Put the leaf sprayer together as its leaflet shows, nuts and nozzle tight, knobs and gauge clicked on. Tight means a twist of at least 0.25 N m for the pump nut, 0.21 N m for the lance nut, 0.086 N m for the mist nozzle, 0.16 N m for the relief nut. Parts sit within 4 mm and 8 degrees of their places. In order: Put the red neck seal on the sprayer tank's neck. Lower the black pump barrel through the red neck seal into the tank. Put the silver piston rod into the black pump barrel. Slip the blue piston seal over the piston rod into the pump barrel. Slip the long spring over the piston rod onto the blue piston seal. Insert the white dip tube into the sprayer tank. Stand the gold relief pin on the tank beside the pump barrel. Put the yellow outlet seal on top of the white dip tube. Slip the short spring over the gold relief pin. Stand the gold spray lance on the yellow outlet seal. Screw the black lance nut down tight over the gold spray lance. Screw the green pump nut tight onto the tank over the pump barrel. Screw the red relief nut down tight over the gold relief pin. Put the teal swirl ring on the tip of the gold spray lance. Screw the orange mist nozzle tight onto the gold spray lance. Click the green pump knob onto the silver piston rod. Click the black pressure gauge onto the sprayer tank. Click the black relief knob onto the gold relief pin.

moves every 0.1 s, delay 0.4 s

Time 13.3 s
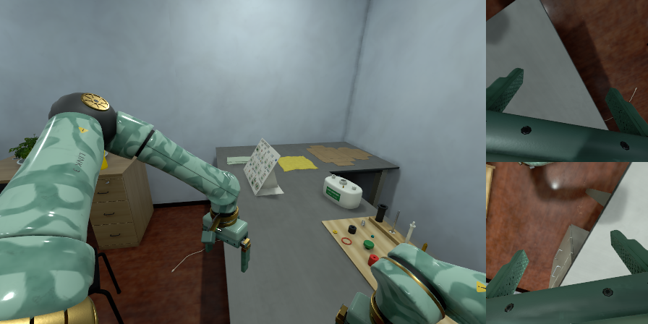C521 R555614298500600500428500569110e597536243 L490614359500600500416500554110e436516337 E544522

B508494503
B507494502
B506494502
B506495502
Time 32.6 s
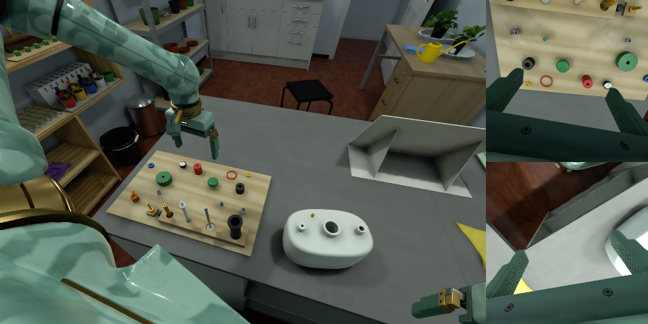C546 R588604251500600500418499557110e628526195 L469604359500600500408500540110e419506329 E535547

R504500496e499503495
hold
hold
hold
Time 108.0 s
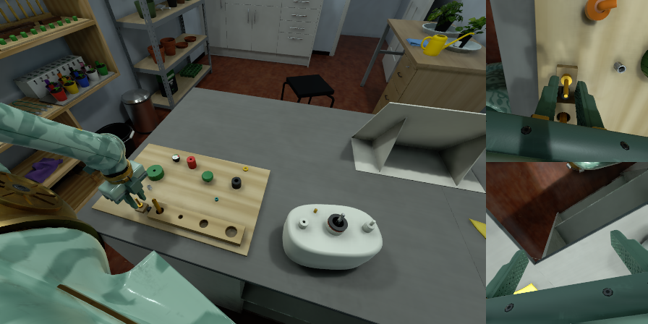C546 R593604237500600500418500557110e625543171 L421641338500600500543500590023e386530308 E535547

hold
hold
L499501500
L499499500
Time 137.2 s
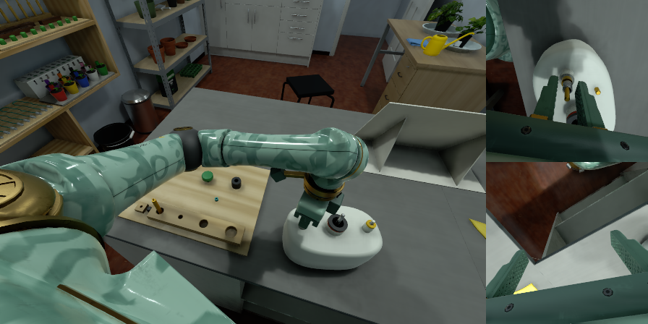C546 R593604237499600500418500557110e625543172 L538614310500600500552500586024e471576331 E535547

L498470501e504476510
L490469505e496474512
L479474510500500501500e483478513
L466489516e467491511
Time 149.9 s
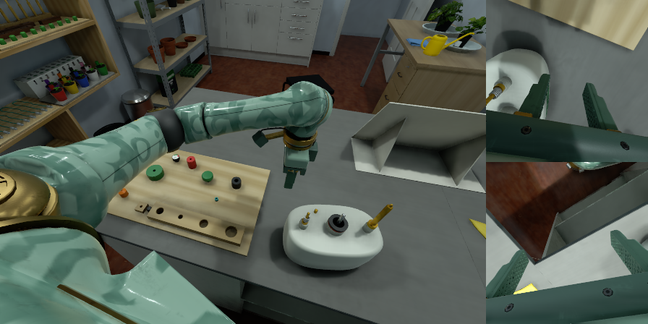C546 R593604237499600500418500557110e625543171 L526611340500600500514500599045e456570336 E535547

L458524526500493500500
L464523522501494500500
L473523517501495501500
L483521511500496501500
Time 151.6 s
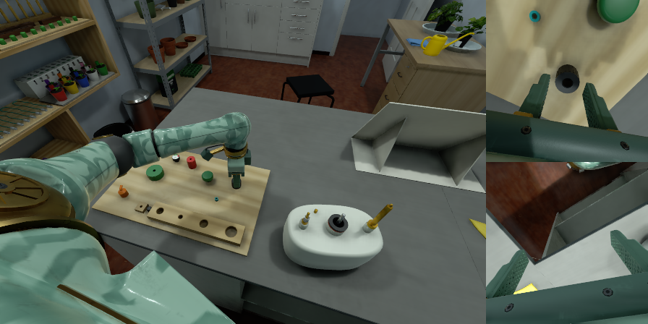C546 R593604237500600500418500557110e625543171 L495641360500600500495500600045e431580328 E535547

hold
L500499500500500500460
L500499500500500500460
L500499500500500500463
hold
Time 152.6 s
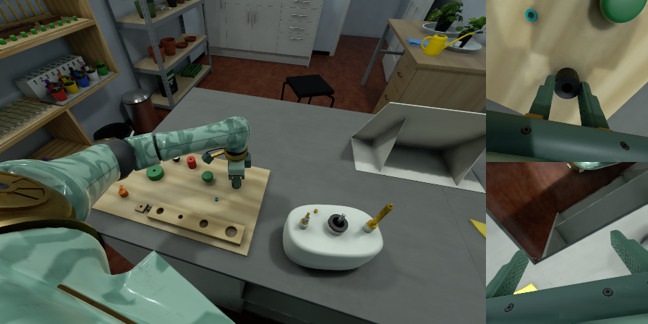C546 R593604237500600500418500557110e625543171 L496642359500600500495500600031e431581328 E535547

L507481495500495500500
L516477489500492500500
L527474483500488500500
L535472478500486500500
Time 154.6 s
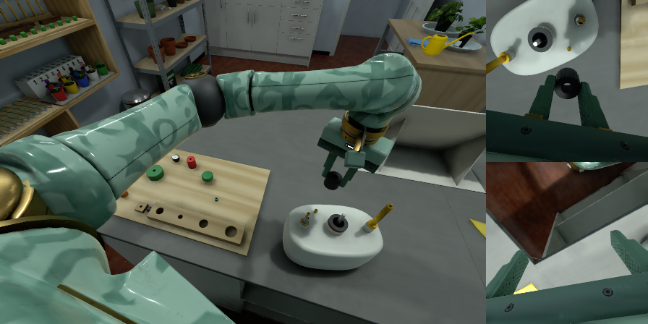C546 R593604237500600500418500557110e625543172 L557589321499600500420499561031e487547334 E535547

L528505482501488499500e525499478
L519517488501491499500
L508518495500494499500
L501513499500496499500
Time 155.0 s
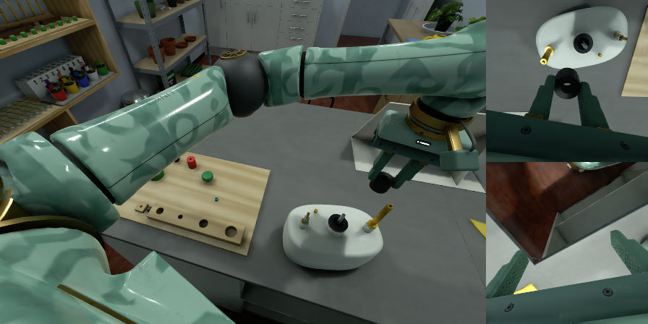C546 R593604237500600500418500557110e625543172 L573579311499600500409499541031e503536323 E535547

hold
hold
hold
L500502499
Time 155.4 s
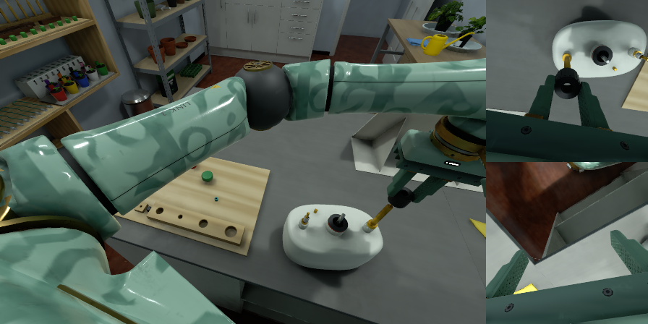C546 R593604237500600500418500557110e625543171 L578585307500600500405500531031e507540319 E535547

L500505498
L500509499
L500512500
L499514500
L499515500
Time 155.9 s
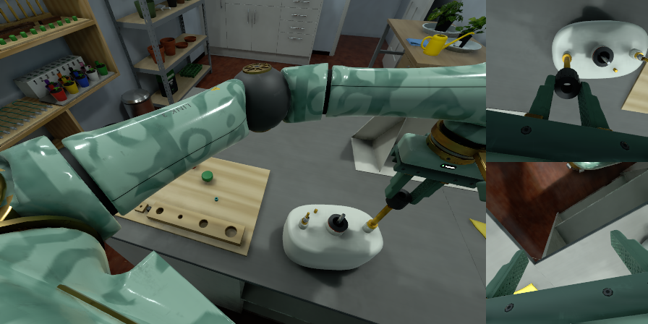C546 R593604237500600500418500557110e625543171 L578586307500600500405500531031e508541319 E535547

L500513500
L500509500
L500508500
L499508502
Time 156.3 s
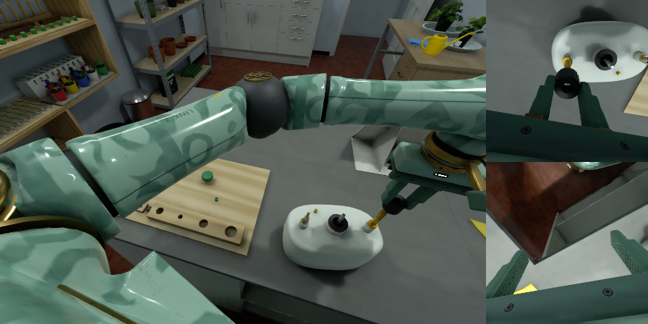C546 R593604237499600500418500557110e625543171 L578593307500600500405500531031e507545319 E535547

hold
L500506501499500500500
hold
L499499499
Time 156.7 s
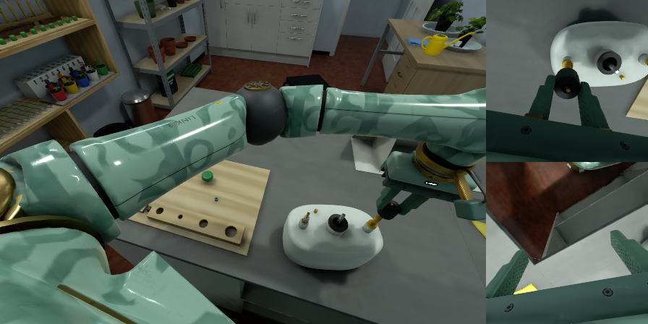C546 R593604237500600500418500557110e625543172 L578596308500600501405500531031e507546319 E535547

hold
hold
L500506500
L500513499
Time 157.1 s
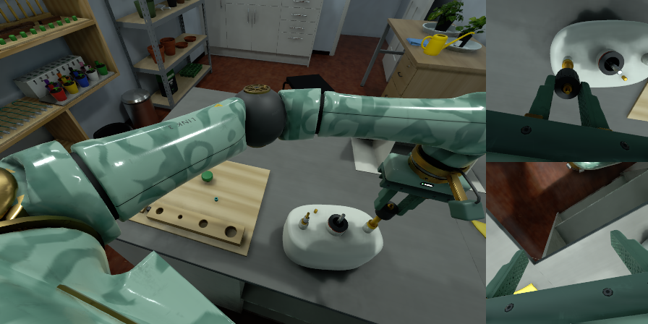C546 R593604237499600500418500557110e625543171 L578597308500600500405500531031e507548319 E535547

L500521499
L500525499
L499525499
L499520500
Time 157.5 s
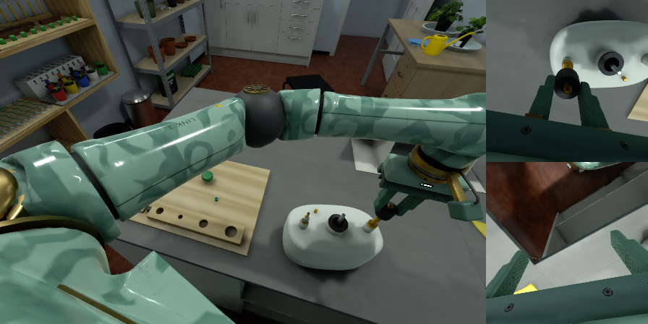C546 R593604237500600500418500557110e625543171 L578599308500600500405500531031e507549319 E535547

L499514500
L500508499
L500503499
hold
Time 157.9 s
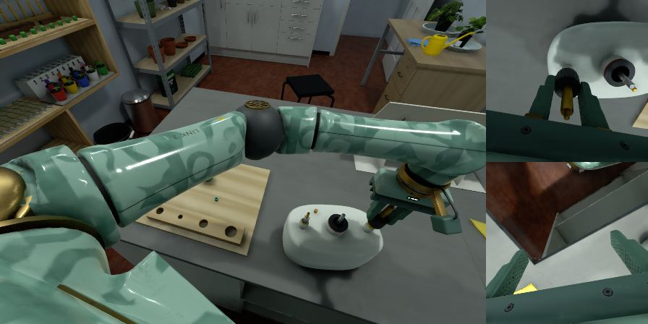C546 R593604237499600500418500557110e625543171 L578610308500600500405500531031e506555318 E535547

hold
L500503500500508500500
L500503500500519500500
L500503500500534500500
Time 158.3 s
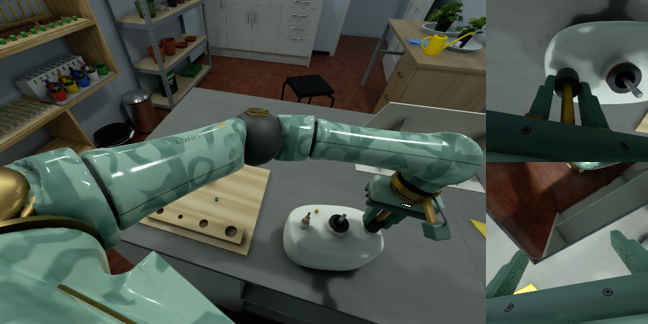C546 R593604237500600500418500557110e625543171 L578613308500600500405500531031e507556317 E535547

L500503500500547500500
L500503500500554501500
L500503500500555501500
L499503500500555501500
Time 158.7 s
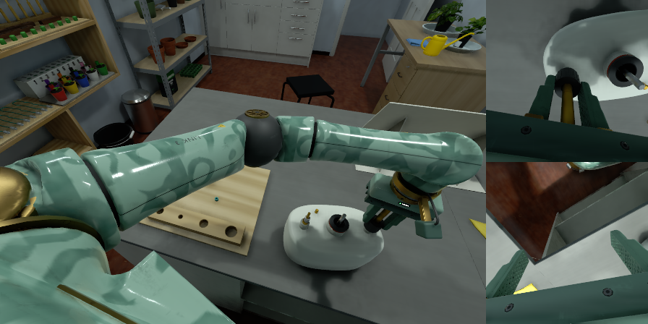C546 R593604237500600500418500557110e625543172 L578613308500600500417500556031e507558317 E535547

L499503500500556501500
L499502501500555501500
L499502501500555500500
L500502501500555500500
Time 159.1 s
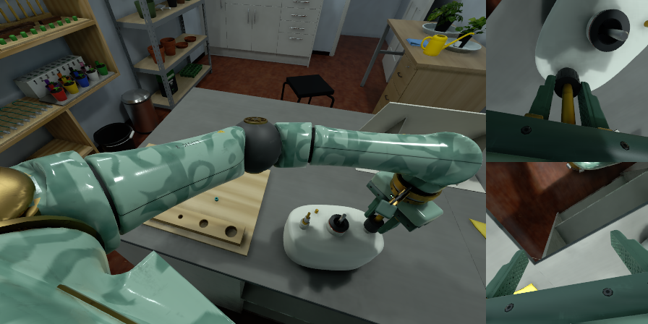C546 R593604237500600500418500557110e625543172 L578613308500600500485500599031e506561316 E535547

L500502501501555501500
L500502501501556501500
L500502501500555501500
L499501501500555500500
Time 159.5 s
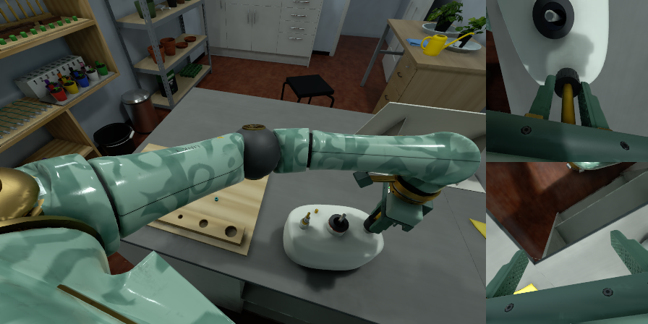C546 R593604237500600500418500557110e625543172 L578613308500600500562500579031e506563315 E535547

L499501501500555500500
L500501501501555501500
L500501501501555500500
L500501501501555500500
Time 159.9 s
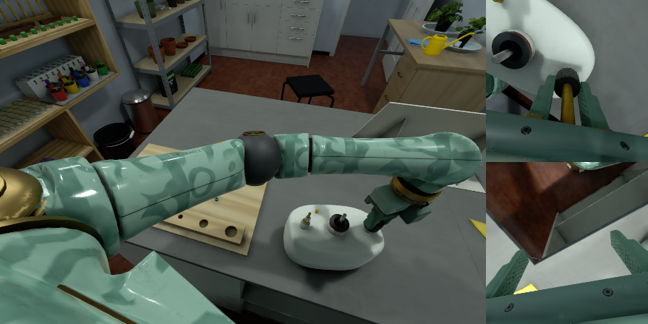C546 R593604237500600500418500557110e625543171 L578613307500600500600500507031e506566313 E535547

L500501500501555501500
L500500500501555501500
L500500500501555501500e501506494
L500500500501554500500
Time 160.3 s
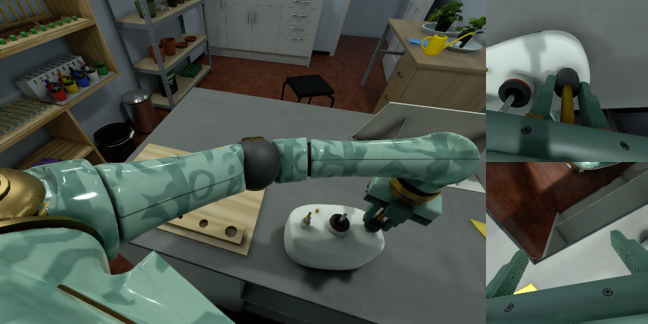C546 R593604237500600500418500557110e625543171 L578613308500600500572500431031e506568312 E535547

L500500500501551500500
L499500500501532500500
hold
hold
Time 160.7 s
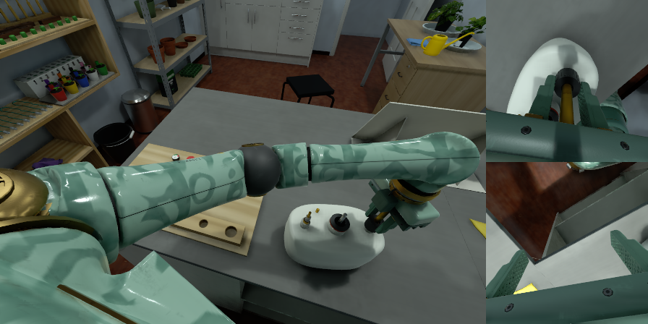C546 R593604237500600500418500557110e625543171 L578613308500600500498500400031e507570310 E535547

hold
L500500500500500500510
hold
L500500500501500500500
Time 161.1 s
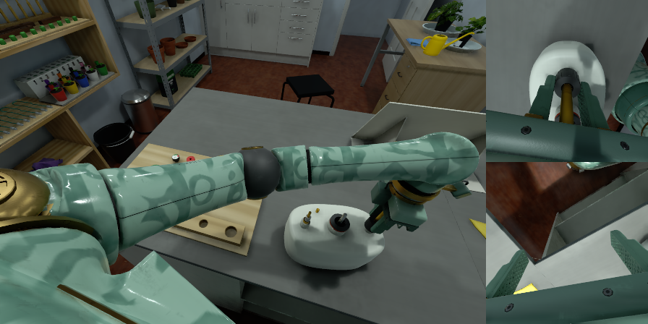C546 R593604237499600500418500557110e625543171 L578614308500600500470500405031e507570310 E535547

hold
L499498500500496500500
L499496500500488500500
L499496500500475500500
L500498500500460500500
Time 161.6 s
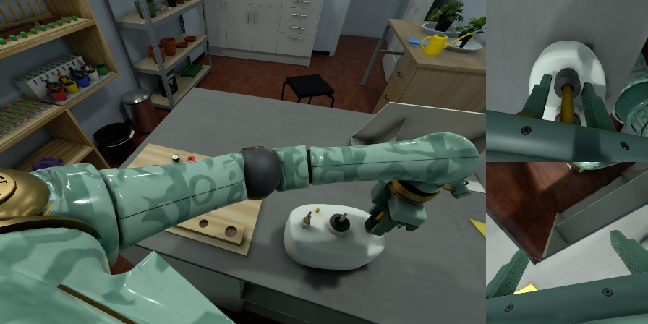C546 R593604237499600500418500557110e625543171 L578614308500600500470500405041e507570310 E535547

L500499500500452499500
L500500499500450499500
L499500499500449500500
L499500499500448500500
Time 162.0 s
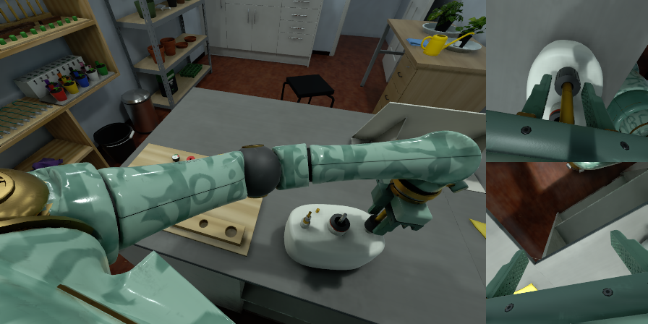C546 R593604237499600500418500557110e625543171 L578613308500600500497500400041e507569311 E535547

L500499500500449500500
L500499500500450499500
L499500500500448499500
L499500500500449500500
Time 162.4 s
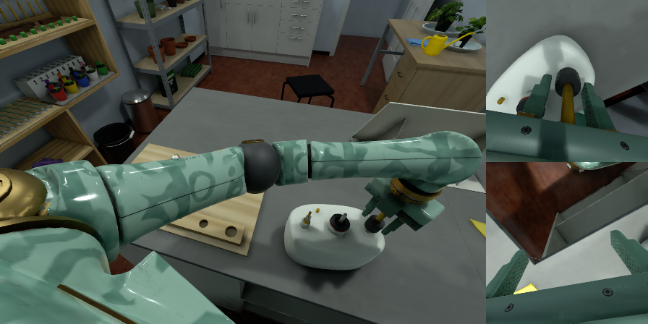C546 R593604237499600500418500557110e625543171 L578613308500600500574500433041e507567312 E535547

L500499500499449500500e501497501
L500499499499449500500
L499500500500449500500
L499500500500449500500
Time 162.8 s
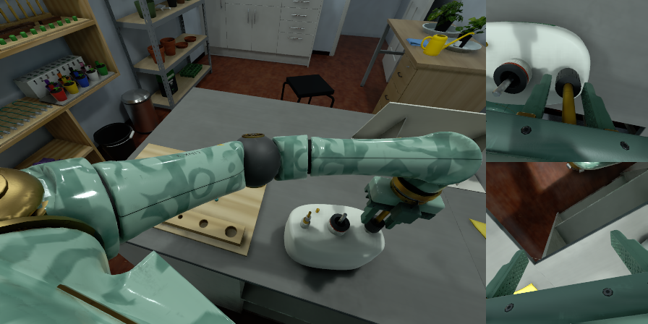C546 R593604237499600500418500557110e625543171 L578613308500600500600500494041e506565314 E535547

L499499500500448499500
L500499499500449499500
L500500499500450500500
L499500500500450500500
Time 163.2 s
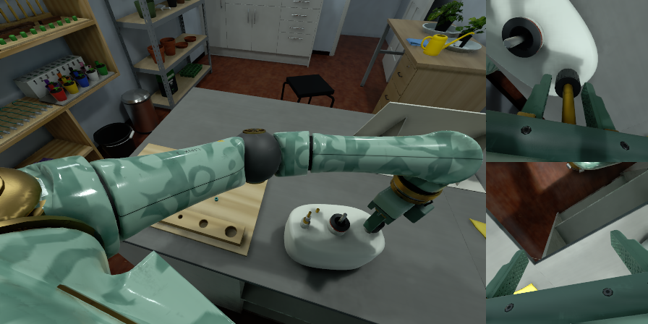C546 R593604237499600500418500557110e625543171 L578613308500600500576500565041e506563314 E535547

L499500500500449500500
L499499500500449499500
L500499500500449499500
L499500500499449500500
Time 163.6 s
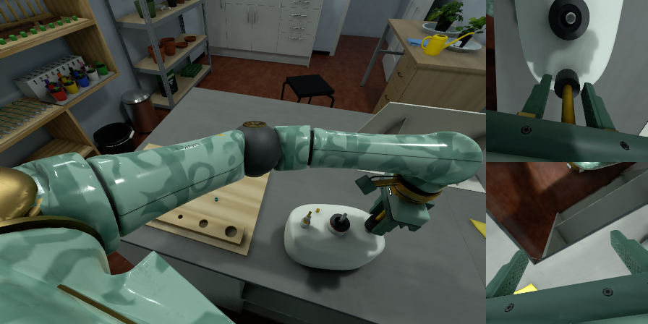C546 R593604237500600500418500557110e625543171 L578613308500600500508500600041e506560316 E535547

L499500499499449500500
L499499500500448500500e500496501
L500499500500449499500
L500500500500449499500
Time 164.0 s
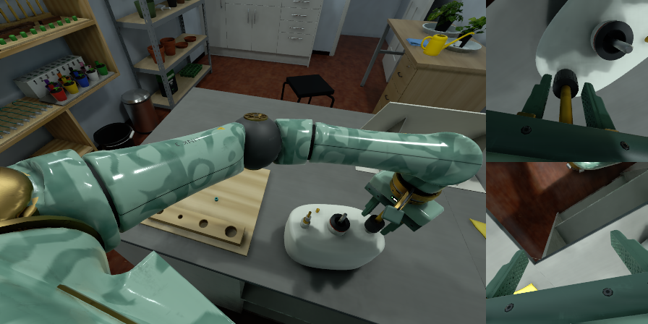C546 R593604237500600500418500557110e625543171 L578613308500600500436500577041e507557317 E535547

L499500500500461500500
L499499500500481500500
L500499499
hold
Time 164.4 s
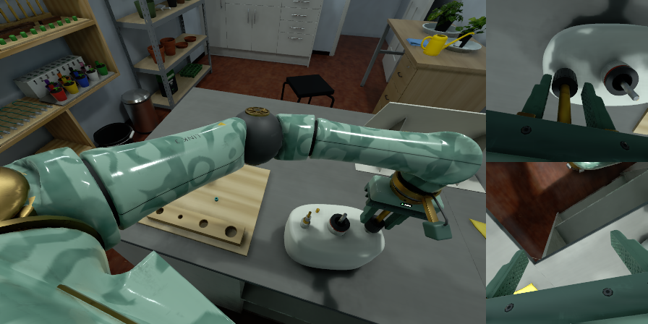C546 R593604237500600500418500557110e625543171 L578613308500600500401500510041e506555318 E535547

hold
hold
hold
hold
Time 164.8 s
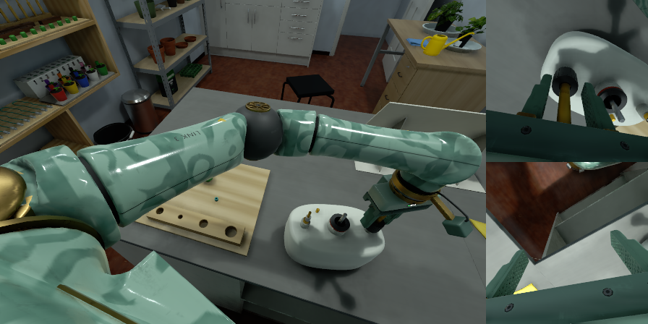C546 R593604237499600500418500557110e625543171 L578613308500600500401500484041e507554318 E535547

hold
L499500500500500500460
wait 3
L499500500500504500500
L499502500500512500500
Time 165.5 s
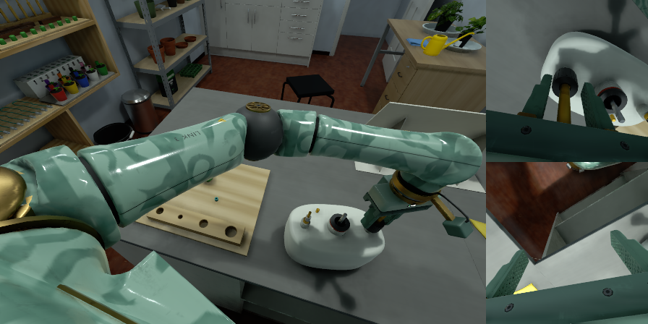C546 R593604237499600500418500557110e625543171 L578613308500600500401500484031e506554318 E535547

L499503500500525500500
L499503500500539500500
L500503500500548501500
L500503500500552501500
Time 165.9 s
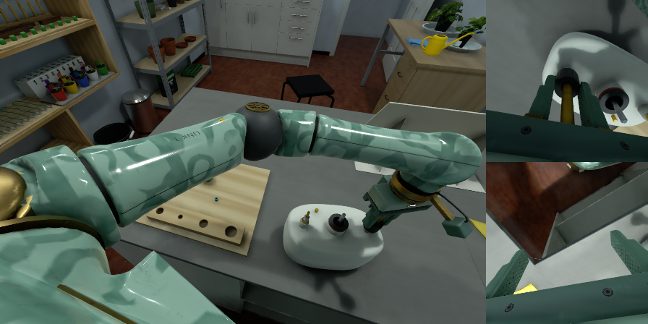C546 R593604237499600500418500557110e625543171 L578613308500600500401500489031e506555318 E535547

L499502500500551500500
L499502500500552500500
L499502500500552501500
L500502500500552501500
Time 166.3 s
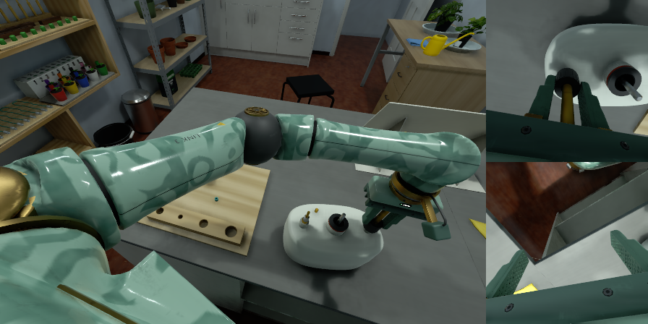C546 R593604237500600500418500557110e625543172 L578613308500600500412500547031e507557317 E535547

L500502500500552500500
L500502500501552500500
L500501500501551500500
L500501500500552500500
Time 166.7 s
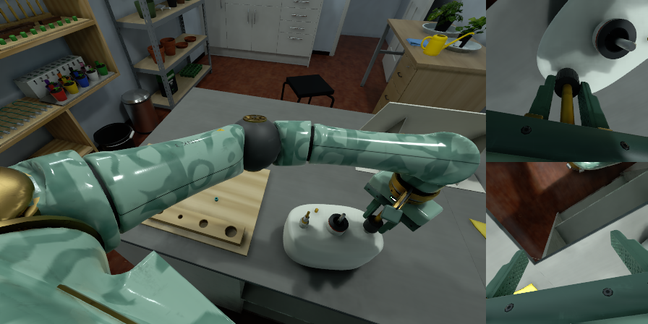C546 R593604237500600500418500557110e625543172 L578613308500600500470500595031e506560316 E535547

L500501500501551500500
L500501500501551500500
L500501500500552500500
L500501500500552500500
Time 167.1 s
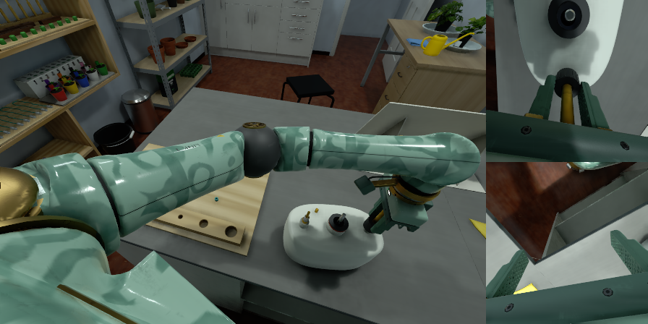C546 R593604237500600500418500557110e625543171 L578613307500600500545500589031e506563315 E535547

L500500500501552500500
L500500500501552500500
L500500500501551500500
L500500500501551501500
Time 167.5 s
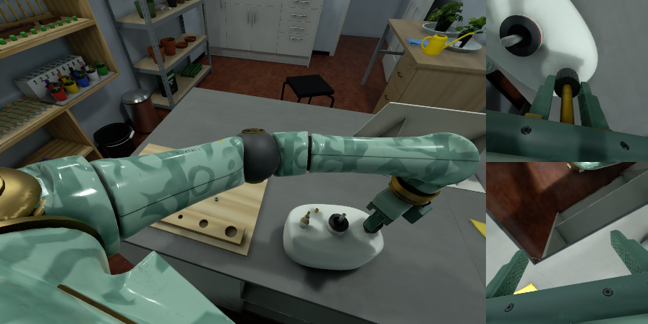C546 R593604237500600500418500557110e625543172 L578613308500600499595500532031e506565314 E535547

L500500500500551501500
L500500500500552501500
L499500500501551500500
L500499500501551500500
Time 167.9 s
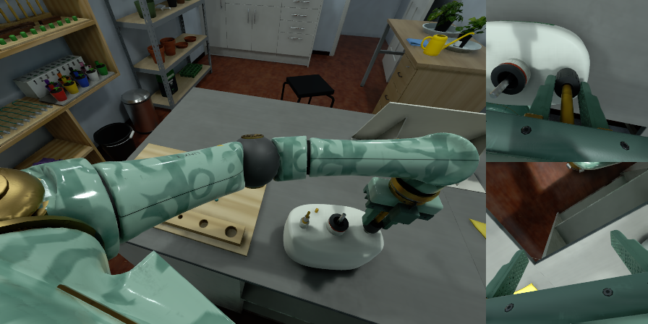C546 R593604237500600500418500557110e625543171 L578613307500600500590500457031e506567313 E535547

L500499500501551501500
L500499500501551501500
L499499500501540500500
L499499500501519500500
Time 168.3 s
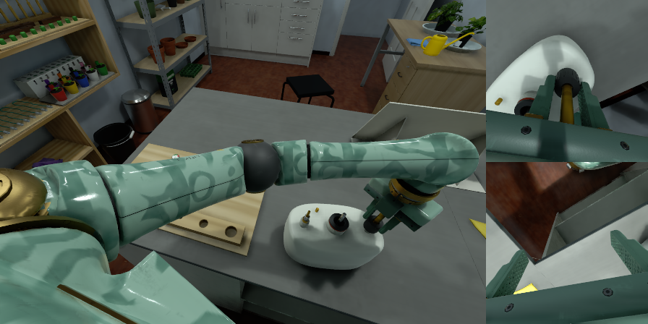C546 R593604237499600500418500557110e625543171 L578614307500600499524499403031e506569311 E535547

hold
hold
L500499500500500500510
hold
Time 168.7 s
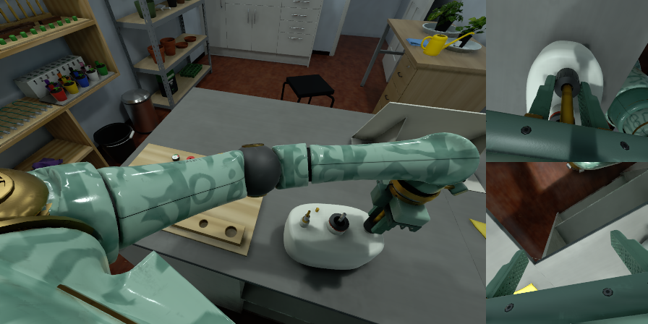C546 R593604237499600500418500557110e625543171 L578614307500600500471500404031e507570311 E535547

L500499500501500499500
hold
L499500500500499500500
L499498500500492500500
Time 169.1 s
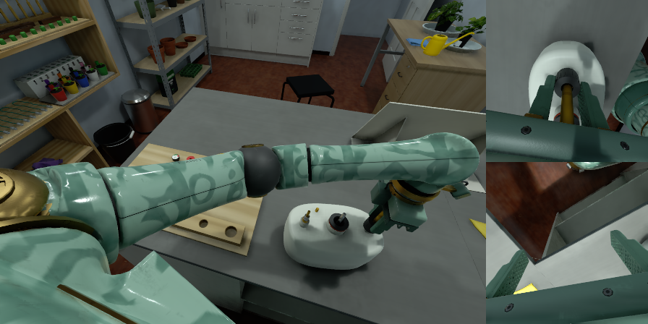C546 R593604237500600500418500557110e625543171 L578614308499600499470499405041e507569310 E535547

L500496500500482500500
L500497499500467500500
L499499499500455500500
L499500500500451500500e499499501
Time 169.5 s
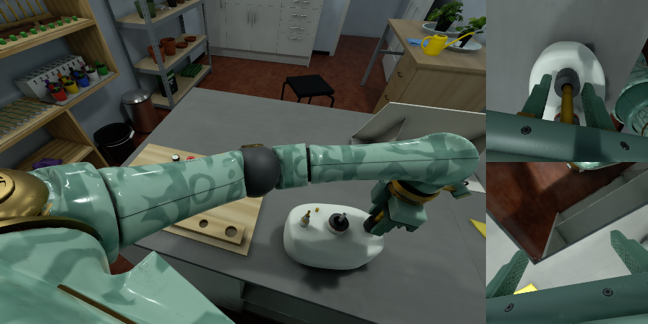C546 R593604237499600500418500557110e625543171 L578614308500600500472500404041e506569311 E535547

L500499500500450499500
L500499499500448499500
L499500499500448500500
L499500500500449500500
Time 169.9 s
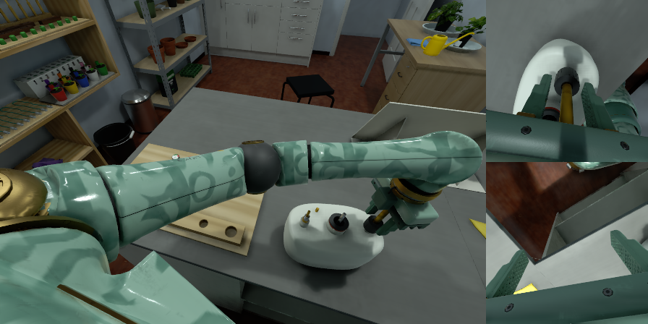C546 R593604237499600500418500557110e625543171 L578613308500600500525500403041e507568312 E535547

L500500500500449499500
L499499500500449499500
L499499500499449500500
L500500500499450500500
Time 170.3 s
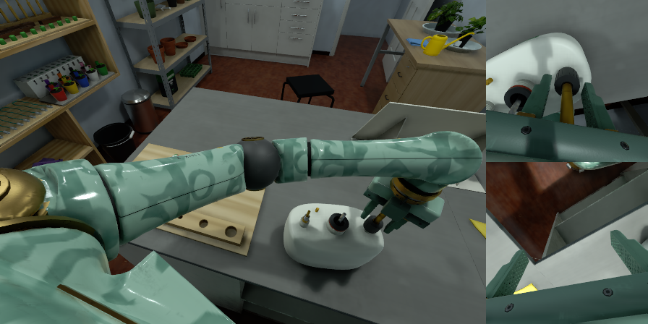C546 R593604237499600500418500557110e625543171 L578613307500600500586500448041e506566313 E535547

L500500499500449500500
L499499500500449500500
L499499499500449499500
L499500499500450500500
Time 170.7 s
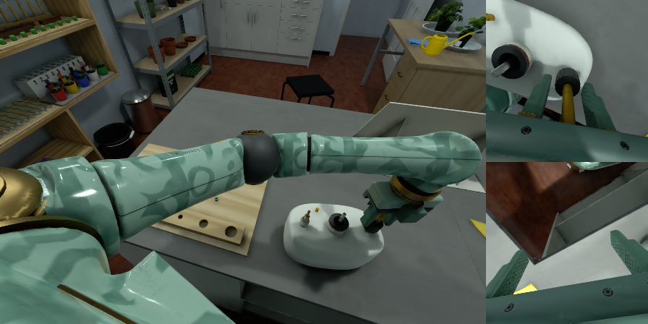C546 R593604237500600500418500557110e625543171 L578613308500600500597500523041e506564314 E535547

L500500500500449500500
L500499500500449499500e500497501
L499499500500450499500
L499500500499449500500
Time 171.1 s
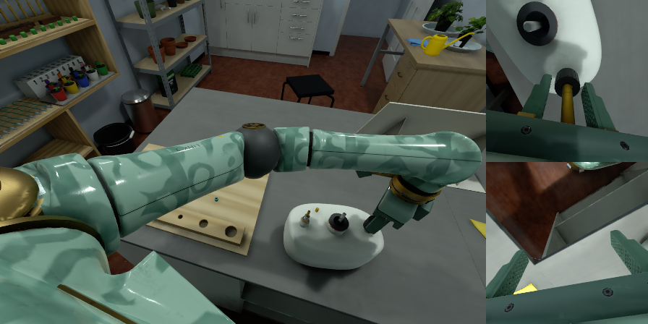C546 R593604237500600500418500557110e625543171 L578613307500600500553500585041e506561316 E535547

L499500500499449500500
L500500500500449500500
L500499500500449500500
L499499499500449499500
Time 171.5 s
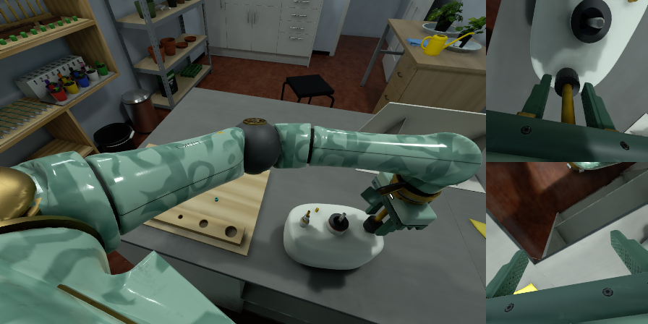C546 R593604237500600500418500557110e625543172 L578613308500600500479500598041e506559316 E535547

L499500500500449499500
L499499500500449500500
L499499499500453500500
L500500499500471500500
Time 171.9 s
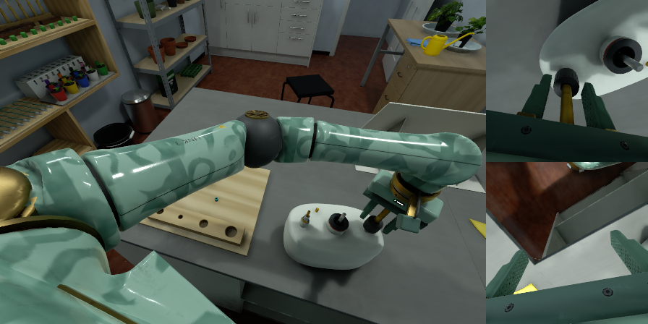C546 R593604237499600500418500557110e625543172 L578613308500600500417500555041e506556317 E535547

L500500500500490500500
hold
hold
L499499500500500500460
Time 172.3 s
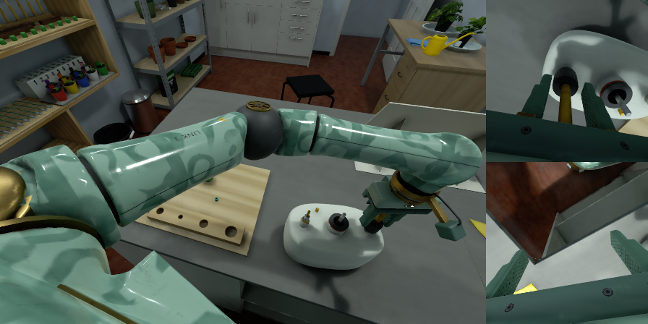C546 R593604237499600500418500557110e625543172 L578613308500600500401500488041e507553318 E535547

hold
hold
hold
L500500500500502499500
